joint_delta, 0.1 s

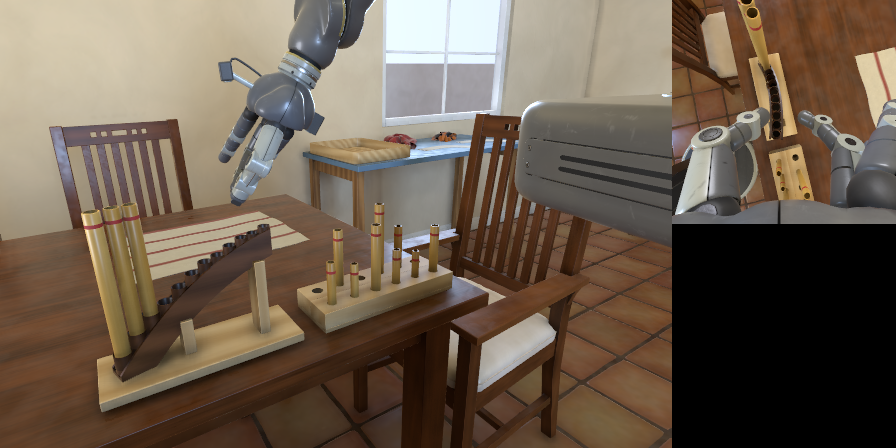R joints 10 40 48 117 -9 19 28, 481 379 264, 3 53 -85, 100 -5 1, 38, tips 0 -32 175, 30 125 157, 0 29 178, -30 125 157. Torso joints 866. Camera -145 426 402, 90 -28 -32, -31 -95 -3

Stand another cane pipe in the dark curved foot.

R565492505535516478493501t500499500i500500500m500500500
